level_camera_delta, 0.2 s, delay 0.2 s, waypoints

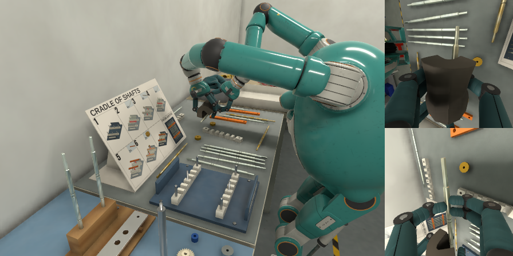R 108 430 1117, -57 80 20, 73 60 -31, 2, tips 0 -12 129, 12 8 130, -12 8 130. L 74 422 1008, 37 92 -16, -85 40 35, 27, tips 0 23 146, 12 -22 147, -12 -20 147. Base. Camera 554, 0 43 90, 100 -1 0

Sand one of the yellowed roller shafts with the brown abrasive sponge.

R500500500500499500498t500516488i500487493m500483487 L510525497500500500473t500477490i500519493m500518493 B499500500
